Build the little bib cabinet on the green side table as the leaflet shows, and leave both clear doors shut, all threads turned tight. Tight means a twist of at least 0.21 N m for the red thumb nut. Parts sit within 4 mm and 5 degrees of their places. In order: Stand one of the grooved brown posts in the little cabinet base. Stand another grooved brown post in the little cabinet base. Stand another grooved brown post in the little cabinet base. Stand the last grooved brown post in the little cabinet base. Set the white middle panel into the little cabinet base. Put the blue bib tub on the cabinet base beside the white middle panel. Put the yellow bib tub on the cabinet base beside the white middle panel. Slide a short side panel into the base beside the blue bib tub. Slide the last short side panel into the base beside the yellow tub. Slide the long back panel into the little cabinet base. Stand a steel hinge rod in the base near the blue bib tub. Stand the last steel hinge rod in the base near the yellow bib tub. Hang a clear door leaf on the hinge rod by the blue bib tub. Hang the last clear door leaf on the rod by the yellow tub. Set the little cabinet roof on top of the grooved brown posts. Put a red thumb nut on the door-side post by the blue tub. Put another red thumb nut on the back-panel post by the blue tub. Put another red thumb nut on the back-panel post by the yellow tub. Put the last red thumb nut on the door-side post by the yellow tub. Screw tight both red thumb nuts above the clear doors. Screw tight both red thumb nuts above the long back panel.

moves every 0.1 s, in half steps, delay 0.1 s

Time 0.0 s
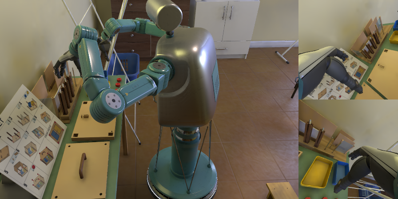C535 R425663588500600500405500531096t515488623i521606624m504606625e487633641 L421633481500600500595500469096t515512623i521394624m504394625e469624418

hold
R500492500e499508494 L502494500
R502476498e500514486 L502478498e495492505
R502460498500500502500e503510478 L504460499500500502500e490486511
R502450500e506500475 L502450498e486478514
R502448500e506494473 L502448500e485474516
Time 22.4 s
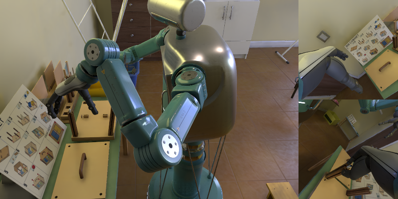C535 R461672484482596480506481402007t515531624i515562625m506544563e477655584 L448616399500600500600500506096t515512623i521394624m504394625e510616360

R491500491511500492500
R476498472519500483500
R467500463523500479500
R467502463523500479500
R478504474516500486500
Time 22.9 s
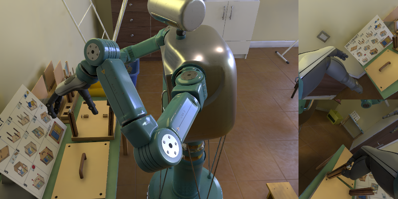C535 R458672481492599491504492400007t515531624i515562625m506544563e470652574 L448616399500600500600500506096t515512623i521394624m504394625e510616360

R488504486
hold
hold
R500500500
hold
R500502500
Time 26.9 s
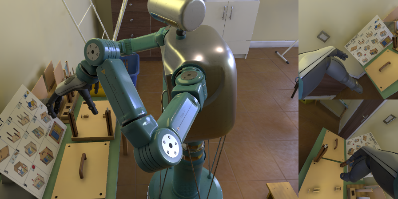C535 R434665498498600499455498411022t515521624i515573626m506543574e469643581 L448616399500600500600500506096t515512623i521394624m504394625e510616360

R443498552500538500500
R445498554500536500500
R445500554500536500500
R443500554500538500500
R443500552500538500500
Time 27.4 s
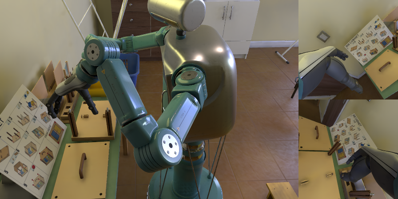C535 R417664513499600499425499434022t515521624i515573626m506543574e471642588 L448616399500600500600500506096t515512623i521394624m504394625e510616360

R443498552502538500500
R443498554502538500500
R443498554500538500500
R445500554500538500500
R445500552500538500500
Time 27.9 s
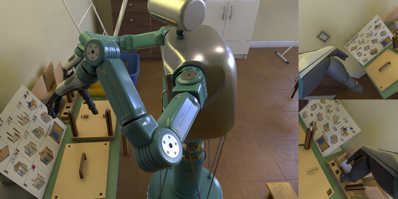C535 R403664526500600500408499460022t515521624i515573626m506543574e471640588 L448616399500600500600500506096t515512623i521394624m504394625e510616360

R444500550500536500500
R446500548500534500500
R453502543502532500500
R469506532502524500500
R483506518500512502500
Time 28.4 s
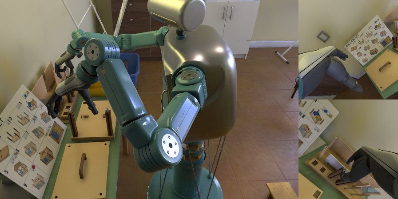C535 R390665540500600500400500492022t515521624i515573626m506543574e468638585 L448616399500600500600500506096t515512623i521394624m504394625e510616360

R493504507500504502500
R497502504
hold
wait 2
R500510498
R500520498
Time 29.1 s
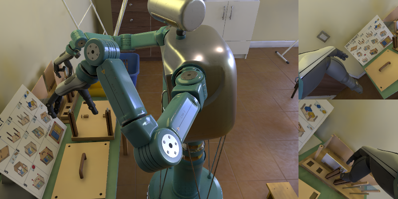C535 R388665541500600500400500494022t515521624i515573626m506543574e468638585 L448616399500600500600500506096t515512623i521394624m504394625e510616360

R500534498
R500540500t501503500i500496500e506510503
R500536500t501506500i500493500
R500526502502500500500
R500516500t500505500i500493499
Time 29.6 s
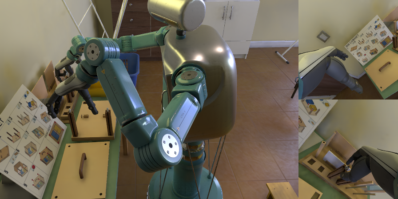C535 R388674541500600500400500494016t515525624i515568626m506543574e470641585 L448616399500600500600500506096t515512623i521394624m504394625e510616360

Rt500504500i500493500
Rt499504500i500494500
Rt500501500i500499500
Rt500505499i501494498m500500499
Rt501511497i502489496m500500497
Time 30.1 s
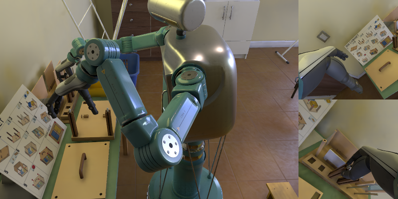C535 R388675540500600501400500494010t515528625i515563626m506543574e470641585 L448616399500600500600500506096t515512623i521394624m504394625e510616360

Rt502516495i503485494
Rm500500497
Rt501516495i502485495m500500497
Rm500500497
R500498500m500500497
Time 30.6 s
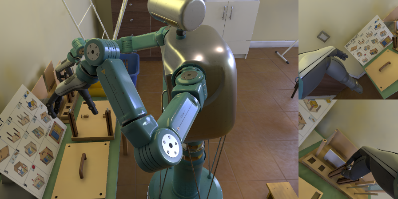C535 R388675540500600501400500494007t515530624i516561625m506543570e470641585 L448616399500600500600500506096t515512623i521394624m504394625e510616360

R500488500
R500474500m500500497
R500454500
R502440500m500500497
R510440502500494500500
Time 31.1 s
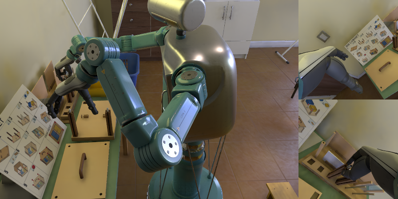C535 R388670540500600501400500494007t515530624i516561625m506543566e469639585 L448616399500600500600500506096t515512623i521394624m504394625e510616360

R522454503500486502500
R538476506499476504500t502515496m500501498
R552496506499468504500
R557504509499464504500
R559506509499462506500
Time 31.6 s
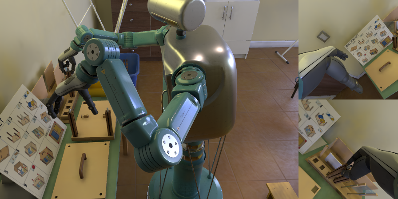C535 R396660541497600500402497478008t515530624i516561625m507544563e473637592 L448616399500600500600500506096t515512623i521394624m504394625e510616360

R559508509499462506500
R560508507499464504500
R560508507499464504500
R557508509499462506500e549490546
R557508509499462506500
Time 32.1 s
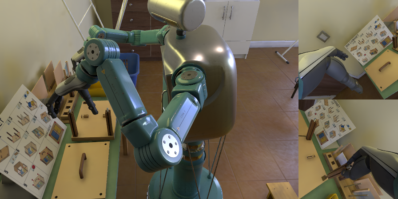C535 R411662543491600498416492447008t515530624i516561625m507544563e485639605 L448616399500600500600500506096t515512623i521394624m504394625e510616360

R559508509499464504500
R560508507499464504500
R558508507499462506500
R557508509499462506500
R559508509499462504500
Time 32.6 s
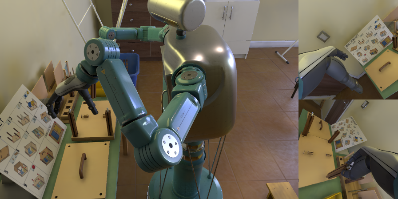C535 R428665546486599494442487419008t516530624i516561625m507544563e500634617 L448616399500600500600500506096t515512623i521394624m504394625e510616360

R559508509499464504500
R557508509499464506500
R557508509499462506500
R557506509499462506500
R557508509499462504500
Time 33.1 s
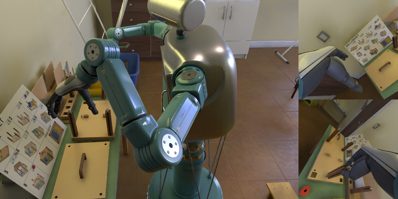C535 R444667548484598488473484405008t516530624i516561625m507544563e511627623 L448616399500600500600500506096t515512623i521394624m504394625e510616360

R557508509499462506500
R551508508499466506500
R545510507499470504500
R532510505500480502500
R518510503500490500500
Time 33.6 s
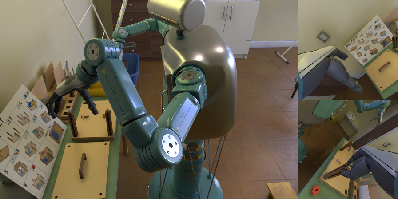C535 R458669549484597482504483402008t516530624i516561625m507544563e517620625 L448616399500600500600500506096t515512623i521394624m504394625e510616360

R506506501500496500500
R502502500
hold
hold
hold
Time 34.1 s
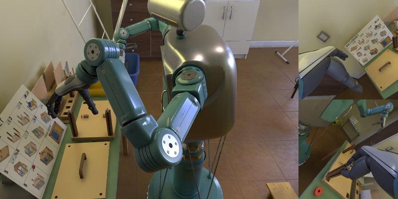C535 R459670550484597482507483402008t516530624i516561625m507544563e518620625 L448616399500600500600500506096t515512623i521394624m504394625e510616360

hold
hold
R492504501499500504500
R486508502501500508500
R488510502501500508500
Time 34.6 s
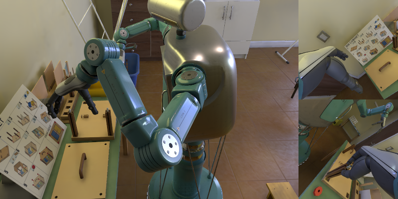C535 R458670550483597482507483402008t516530624i516561625m507544563e517620625 L448616399500600500600500506096t515512623i521394624m504394625e510616360

R496510501
R503506505
R505502507
R509500509
R507500507500500498500
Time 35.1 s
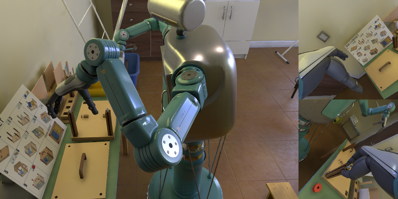C535 R457672551480596482507483402008t516530624i516561625m507544563e519619625 L448616399500600500600500506096t515512623i521394624m504394625e510616360

R493500491509498491500
R476500474519500483500
R465502464524502477500
R465502462523500479500
R476502472516500488500
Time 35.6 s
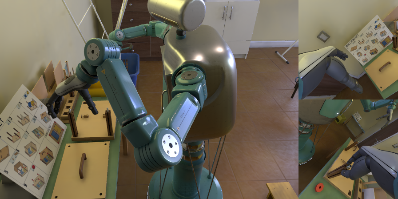C535 R454673547490599492506493400008t516530624i516561625m507544563e508632620 L448616399500600500600500506096t515512623i521394624m504394625e510616360

R488504486
hold
R500502500500500500500
hold
hold
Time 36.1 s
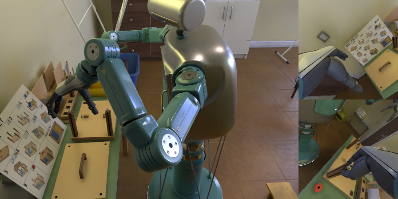C535 R451674544496600500506500400008t516530624i516561625m507544563e500638615 L448616399500600500600500506096t515512623i521394624m504394625e510616361

R500504500
R500508500
R500510500
R500510500t501512497i502488497
Rt500504499i500496499
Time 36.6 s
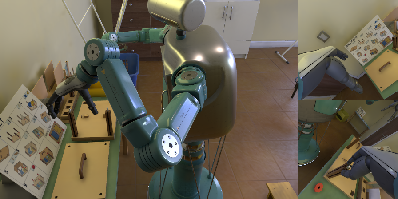C535 R451675544496600500506500400008t516530624i516561625m507544563e500638615 L448616399500600500600500506096t515512623i521394624m504394625e510616360

R500502500t500499500i500501500
Rt500499500
Rt500498500i500502500
Rt500498500i500502500
Rt500494500i500506500m500500502
Rt500495500i500506500m500497504
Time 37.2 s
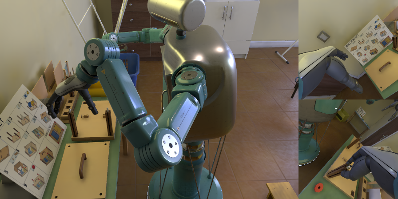C535 R451676544496600500506500400012t515528625i515564626m507544563e500638615 L448616399500600500600500506096t515512623i521394624m504394625e510616360

Rt500497500m500498507
Rm500499507
Rm500501506
Rm500502504
Rm500500502
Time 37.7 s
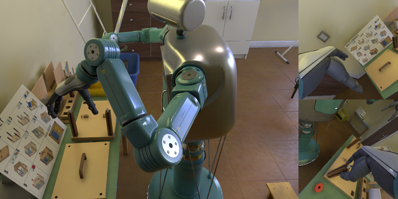C535 R451676544496600500506500400018t515523625i515570626m507542571e500638615 L448616399500600500600500506096t515512623i521394624m504394625e510616360

Rm500500502
hold
hold
R500490500
R500476500t500498500i500502500
R496458499500502500500
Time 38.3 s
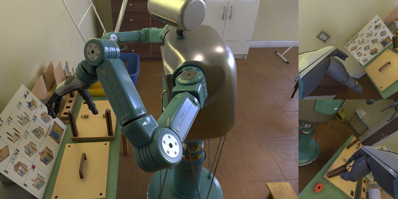C535 R451674544496600500506500400019t515523625i515570626m507543574e500638615 L448616399500600500600500506096t515512623i521394624m504394625e510616360

R490452500500508500500
R475462504500518500500
R461478506500528498500
R452490509498534498500
R448496508498536500500
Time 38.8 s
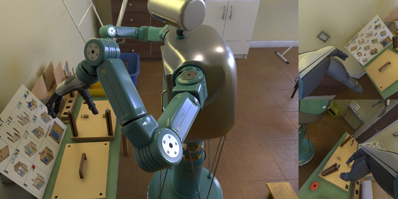C535 R445665545497600500490500400021t515521625i515572626m507543574e497636614 L448616399500600500600500506096t515512623i521394624m504394625e510616360

R446498508500538500500
R446498508500538500500e487496494
R446498508500538500500
R446498510500538500500
R446500508500538500500
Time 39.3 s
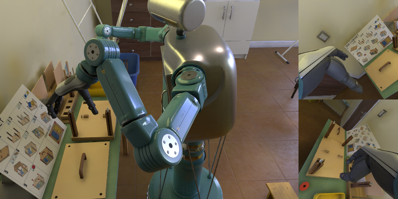C535 R431665547498600501457500410021t515521625i515572626m507543574e494636613 L448616399500600500600500506096t515512623i521394624m504394625e510616360

R446500508500538502500
R446500508498538502500
R448498510498538500500
R448498510500538500500
R446498508500538500500
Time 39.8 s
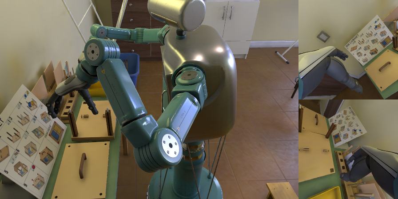C535 R416664550499600500428499430021t515521625i515572626m507543574e489637609 L448616399500600500600500506096t515512623i521394624m504394625e510616360

R446498508500538500500
R446500508500538500500
R446500508500538500500
R448498508500538500500
R448498508500538502500
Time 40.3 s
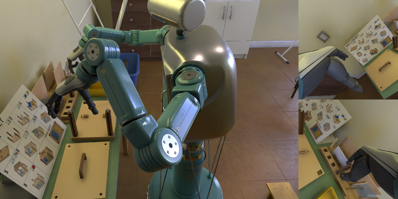C535 R401664552500600500407500463021t515521625i515572626m507543574e480638601 L448616399500600500600500506096t515512623i521394624m504394625e510616360

R448500508500538502500
R450500508500536500500
R454502507500532500500
R469504505500522500500
R481506503500512500500
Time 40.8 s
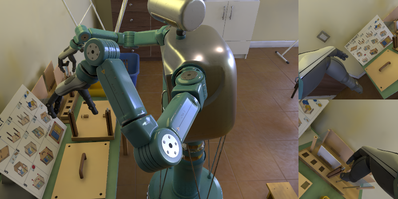C535 R389664554500600500400500490021t515521625i515572626m507543574e474637594 L448616399500600500600500506096t515512623i521394624m504394625e510616360

R491504503
hold
hold
hold
hold
R500510500
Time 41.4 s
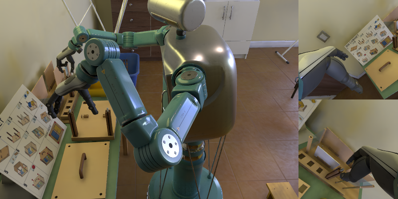C535 R388665554500600500400500493021t515521625i515572626m507543574e472637592 L448616399500600500600500506096t515512623i521394624m504394625e510616360

R500522500
R500534500502500500500
R500540498t500504500i500496500
R500538498t500506500i500494500
R500528500t500506500i500494500
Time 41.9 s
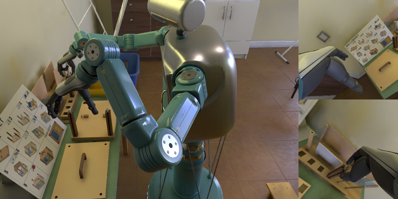C535 R388672554500600501400500493019t515523625i515570626m507543574e473640592 L448616399500600500600500506096t515512623i521394624m504394625e510616360

R500516500t500505500i500493500
Rt500505500i500494500
Rt500505500i500493500
Rt500500499i500497499
Rt500506498i501492497m500500499
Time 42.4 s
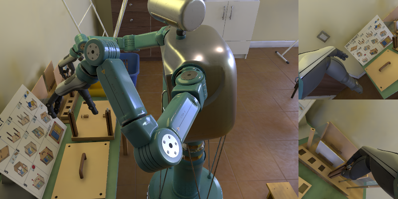C535 R388675554500600501400500493009t515529625i515563626m507543574e474642591 L448616399500600500600500506096t515512623i521394624m504394625e510616360

Rt501512496i502487495m500500497
Rt502517495i503485495
Rm500500497
Ri502486495m500500497
Rm500500497
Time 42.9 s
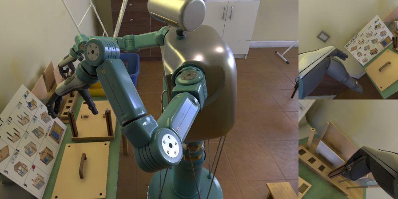C535 R388675554500600501400500493007t515530624i516561625m507543570e474642591 L448616399500600500600500506096t515512623i521394624m504394625e510616360

R502498500m500500497
R500486500e499488506
R500472500m500500497
R500450500
R506436499500502502500m500500497
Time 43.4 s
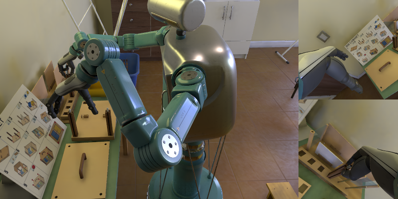C535 R388672554500600501400500493007t515530624i516561625m507543567e474640592 L448616399500600500600500506096t515512623i521394624m504394625e510616360

R525446496495502505500
R550470492491500507500
R577500486486500510500m500501498
R596522481482500513500
R600532479479500515500
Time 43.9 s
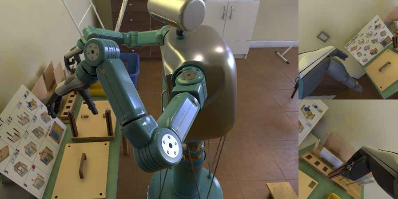C535 R400664552492599493400492494008t515530624i515561625m507544563e479639599 L448616399500600500600500506096t515512623i521394624m504394625e510616360

R590532482482502513500
R563526487489502508500
R533518493493500503500
R513510496e513494510
hold
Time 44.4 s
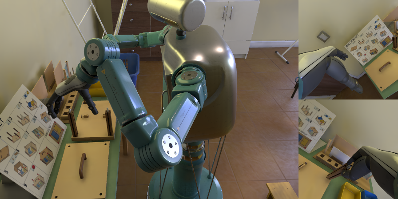C535 R417670548484597482402483497008t515530624i515561625m507544563e496644611 L448616399500600500600500506096t515512623i521394624m504394625e510616360

hold
hold
hold
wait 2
R492504501498500502500
R484508501
